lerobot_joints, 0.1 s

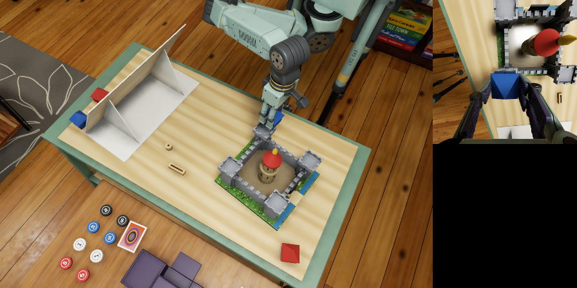R joints 50 109 -63 111 -62 107 -15, 612 71 204, 0 0 -100, 100 -9 0, 48. Torso joints 601. Base. Camera 1125 260 985, -38 -29 -88, -61 79 0
{"j1.pos": 50.1, "j2.pos": 108.6, "j3.pos": -62.8, "j4.pos": 111.1, "j5.pos": -61.7, "j6.pos": 106.8, "j7.pos": -14.9, "grip.pos": 40, "t1.pos": 601.3, "forward.pos": 0.0, "left.pos": 0.0, "turn_left.pos": 0.0}

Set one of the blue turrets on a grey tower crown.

{"j1.pos": 52.4, "j2.pos": 108.7, "j3.pos": -66.1, "j4.pos": 112.5, "j5.pos": -62.9, "j6.pos": 103.4, "j7.pos": -19.9, "grip.pos": 32, "t1.pos": 601.7, "forward.pos": 0.0, "left.pos": 0.0, "turn_left.pos": 0.0}
